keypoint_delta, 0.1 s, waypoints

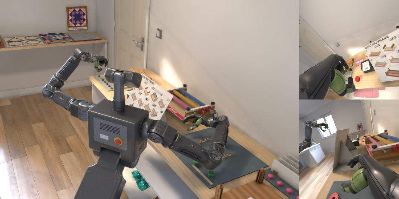R 285 943 1589, -84 52 -15, -28 -18 94, 59, tips 15 10 125, 24 84 126, 6 84 125, -10 40 66, -21 39 60. L -271 721 1904, 27 91 32, -58 42 -70, 16, tips 17 -26 107, 17 -69 108, 6 -44 74, -10 -40 66, -22 -39 60. Base. Camera 1857, 3 44 90, 100 -6 0

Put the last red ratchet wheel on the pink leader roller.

R437489479595570501538558453t500500500i500500500m500501500r500499499l500500500 L500500500497501496502498502t501501501i500500500m500500500r500501499l501500500 B500501500
